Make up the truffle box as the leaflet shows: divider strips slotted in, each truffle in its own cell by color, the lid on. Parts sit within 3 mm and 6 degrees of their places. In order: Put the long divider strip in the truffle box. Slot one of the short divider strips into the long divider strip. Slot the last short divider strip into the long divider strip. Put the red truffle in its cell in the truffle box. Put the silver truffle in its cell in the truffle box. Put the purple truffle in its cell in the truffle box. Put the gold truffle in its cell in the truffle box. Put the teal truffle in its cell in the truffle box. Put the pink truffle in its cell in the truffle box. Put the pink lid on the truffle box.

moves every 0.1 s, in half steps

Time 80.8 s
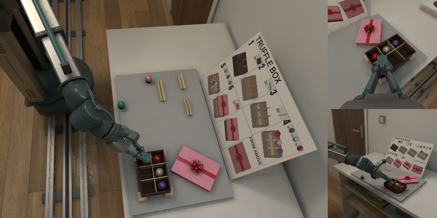C561 R502691313573561470462500408000e448652352

hold
hold
R500500500
R500500500500498500500
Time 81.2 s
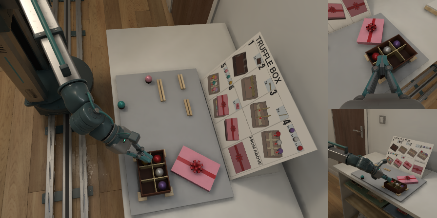C561 R502691313574561473465500406000e448652350

hold
hold
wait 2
R500506500
R500510500
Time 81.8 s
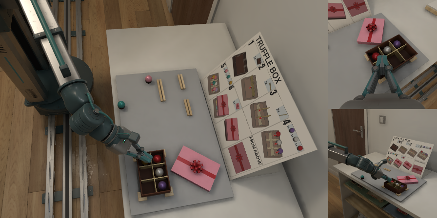C561 R502691313574561473466500406000e448652350

R501514499
R501514499
R500514500
R500512500
